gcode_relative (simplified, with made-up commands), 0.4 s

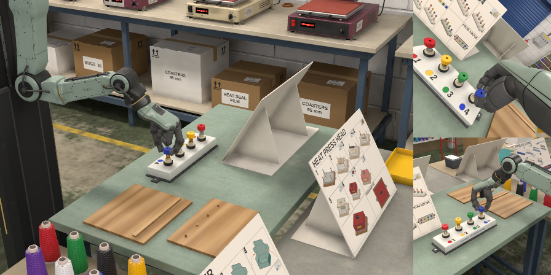R 464 127 98, 0 0 -100, 96 29 0, 22, tips 20 36 149, 31 77 151, 8 77 150, -14 52 67. Base. Camera 1587 -1248 988, -52 74 -43, 82 57 -2

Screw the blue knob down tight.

G91 G1 X0.3 Y-0.1 Z0.1 A0.1 B0.1 C20.3 S33.0
M100 (thumb) -0.1 -6.1 0.1
M100 (index) 0.2 5.2 0.1
M100 (middle) 0.0 6.0 0.1
M100 (ring) 0.0 -3.2 7.7
